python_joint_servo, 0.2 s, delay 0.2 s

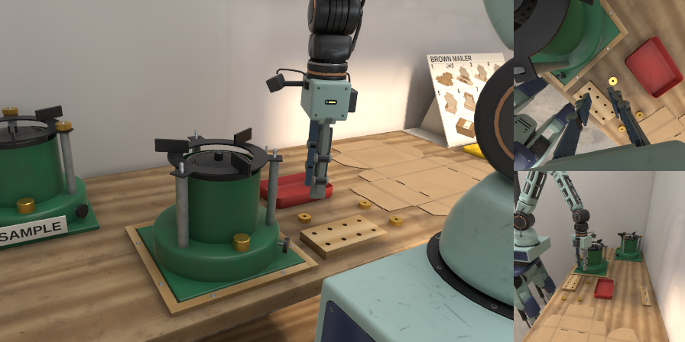R joints -12 22 -26 125 16 36 -89, 405 -72 108, -1 0 -100, 90 -44 -1, 40. Torso joints 407. Base. Camera -112 361 398, 79 -48 -39, -50 -87 5
arm.servo_j([-0.211, 0.390, -0.452, 2.185, 0.276, 0.628, -1.550])
arm.gripper.move(0.040)
torso.move(0.407)
base.move(0.000, 0.000, 0.000)

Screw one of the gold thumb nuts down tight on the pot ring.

arm.servo_j([-0.064, 0.558, -0.331, 2.084, 0.312, 0.541, -1.798])
